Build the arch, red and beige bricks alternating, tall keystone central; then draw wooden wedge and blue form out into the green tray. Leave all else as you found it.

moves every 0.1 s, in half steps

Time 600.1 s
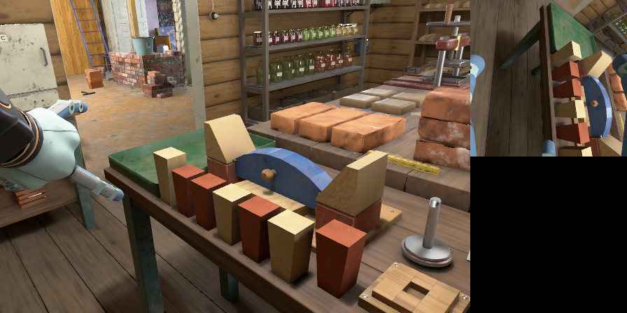C522 R439549368490551585592472528142t500418647i571541647m429541647e386458336

hold
B504501500
B514502500
B527504500
B540506501
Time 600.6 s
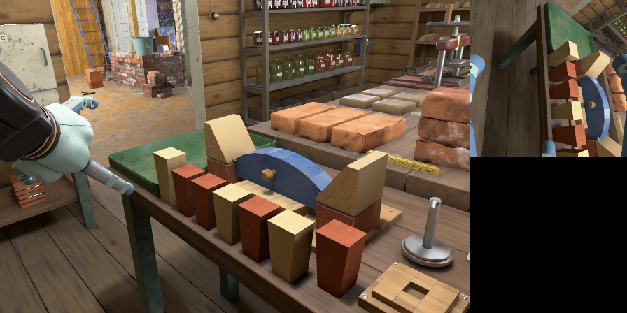C522 R443549374490551586592472527142t500418647i571541647m429541647e389458341

B551507501
B556508501
B559509501
B559509501
B555508500
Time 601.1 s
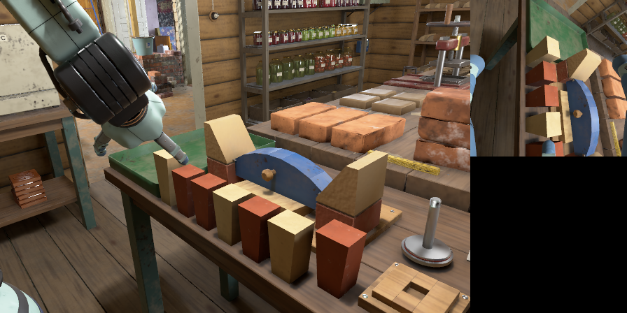C522 R460549403489551585592472528142t500418647i571541647m429541647e406458367

B546507500
B537506500
B524504501
B511501501
hold
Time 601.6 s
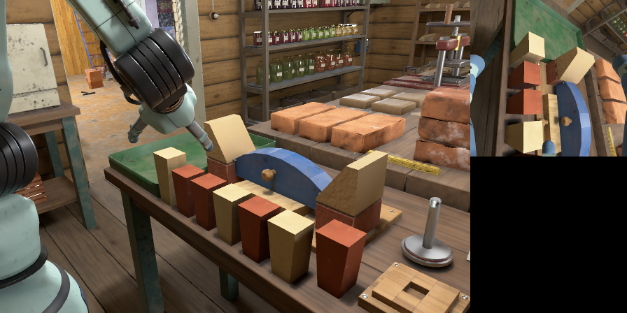C522 R468550415489551585592472528142t500418647i571541647m429541647e415458382

hold
hold
hold
hold
hold
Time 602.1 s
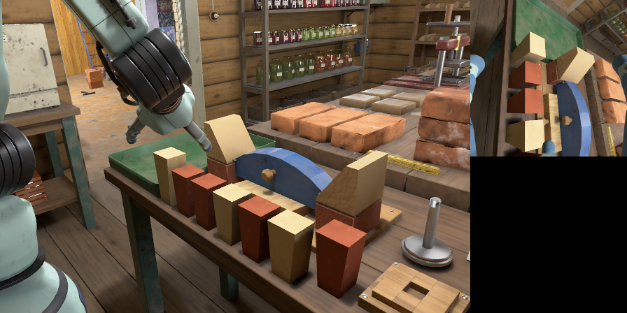C522 R468549414489551585592472528142t500418647i571541647m429541647e415458382

R508510510494496499500t500503500i497498500m503498500
R519522522486492500500t500512500i490494500m510494500
R528536535480490498500i490494500m510494500
R537546545474488495500t500510499i491495499m509495499
R538552549473488493500t500506500i491495500m509495500
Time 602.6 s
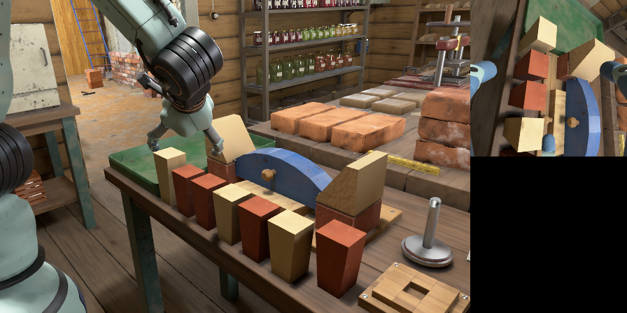C522 R475559423483565574588476541119t500432647i558533647m442533647e420459382

R538554551471488493500t500505500i491495500m509495500
R538552551470488495500t500505500i496498500m504498500
R538552551470486495500t500507500i496498500m504498500
R536554551471486493500t500499500i495497500m505497500
R534554549473488491500t500510501i480489499m520489499
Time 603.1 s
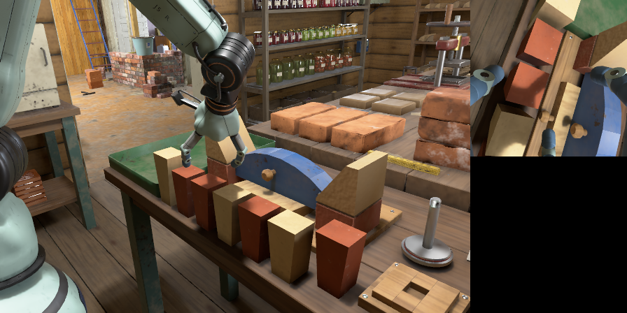C522 R484574436479584550580485558100t500438647i549528647m451528647e433463388

R524548537481492493500t500503500i500500499m500500499
R512540522489494494500i505503500m495503500
R503520507
R500506500
hold
